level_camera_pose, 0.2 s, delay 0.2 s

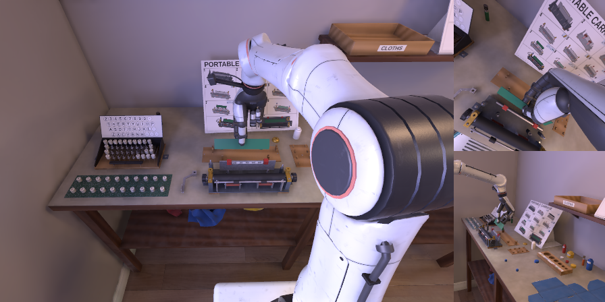R 51 497 555, 1 92 -40, -3 40 92, 0, tips 22 56 176, 33 74 177, 9 74 177, -14 61 80, -31 60 72. Base. Camera 628, 0 71 71, 100 0 0
R513624389501592460497540592000t500500500i500500500m500500500r500500500l500500500 B500500500

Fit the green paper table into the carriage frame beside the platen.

R519631373501582443499557582000t501512496i499493497m500494497l501500500
